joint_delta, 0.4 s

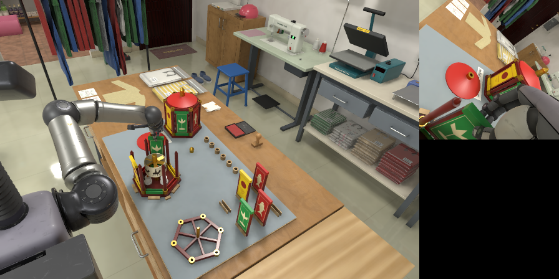R joints 111 -7 -70 106 -67 56 98, 442 -465 198, -1 -1 -100, 87 -49 -1, 7, tips 12 28 104, 20 48 105, 5 48 106, -8 36 47. Torso joints 832. Base. Camera -423 -147 931, 64 -44 -63, -53 -84 5

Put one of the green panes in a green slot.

R494503505493507496499493t501511496i499495498m499494497r500500500 B500500500
